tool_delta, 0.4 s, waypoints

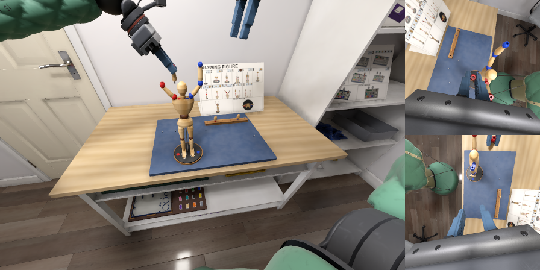R 97 33 456, -16 98 -7, -41 0 91, 33. L -95 126 473, 56 82 10, 16 2 -99, 12. Camera 486, 0 65 76, 100 0 0

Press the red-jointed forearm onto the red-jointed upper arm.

R500499500500500500500 L487548434499500500488
